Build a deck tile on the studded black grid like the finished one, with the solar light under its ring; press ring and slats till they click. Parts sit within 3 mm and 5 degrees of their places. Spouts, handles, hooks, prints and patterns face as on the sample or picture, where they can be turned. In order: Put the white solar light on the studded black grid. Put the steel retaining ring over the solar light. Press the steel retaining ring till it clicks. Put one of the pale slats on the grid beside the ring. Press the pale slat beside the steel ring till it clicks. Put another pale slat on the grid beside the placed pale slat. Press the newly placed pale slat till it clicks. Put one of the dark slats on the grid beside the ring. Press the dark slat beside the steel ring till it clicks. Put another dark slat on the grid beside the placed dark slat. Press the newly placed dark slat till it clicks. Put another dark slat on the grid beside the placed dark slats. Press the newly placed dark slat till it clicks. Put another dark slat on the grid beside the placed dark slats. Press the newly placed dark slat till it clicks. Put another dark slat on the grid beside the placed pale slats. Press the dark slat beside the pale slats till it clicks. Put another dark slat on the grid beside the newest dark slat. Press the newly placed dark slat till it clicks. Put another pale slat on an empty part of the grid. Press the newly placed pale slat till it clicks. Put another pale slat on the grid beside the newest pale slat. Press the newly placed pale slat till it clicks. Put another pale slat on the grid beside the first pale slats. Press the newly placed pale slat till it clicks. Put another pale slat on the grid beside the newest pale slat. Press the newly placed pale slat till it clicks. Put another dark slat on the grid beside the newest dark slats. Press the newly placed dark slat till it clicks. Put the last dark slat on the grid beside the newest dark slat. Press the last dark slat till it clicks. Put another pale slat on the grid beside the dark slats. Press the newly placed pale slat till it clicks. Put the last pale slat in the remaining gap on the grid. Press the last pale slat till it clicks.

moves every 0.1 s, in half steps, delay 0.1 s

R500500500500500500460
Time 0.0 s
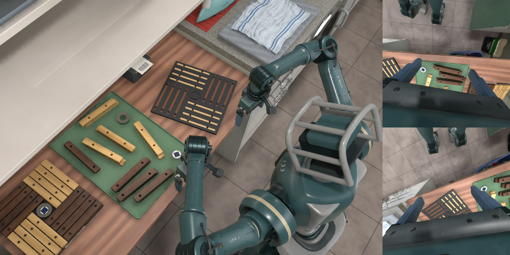C560 R576828454501600500429500430110e636784497 L524828391499600500428500430110e524777316

R500508500500500500460 L495502497500498500500
R500522500500500500460 L485506491500494500500
R500544500500500500460 L469514481500484500500
R500562500500500500465 L450524471500476500500
R500564500 L439530460500470500500
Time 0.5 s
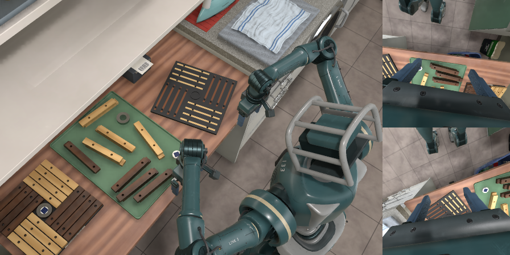C560 R576835454500600500429500430074e636786498 L519830389499600500434500425110e523780314

R498548501 L432532452500466500500
R500528500 L433534446500464500500
L436534441498464501500
L439532438498466501500
L445530439498468501500
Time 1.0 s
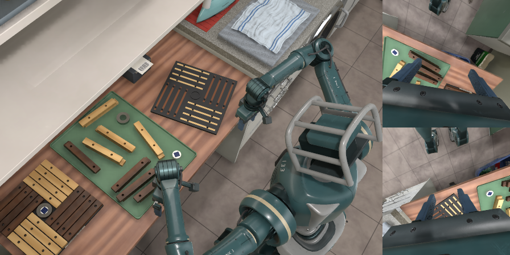C560 R576843454500600500429500430052e635792500 L502839375500600500460500408110e521797305

L458526449498474501500
L472518466498482501500
L485508481498490501500
hold
hold
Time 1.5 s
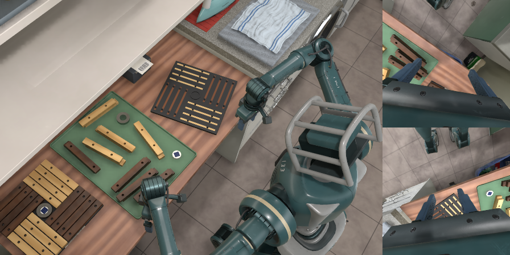C560 R576843454500600500429500430052e635792500 L494843365500600500477500403110e519819302

hold
B502502500
B507506501
B513512502
B520518503
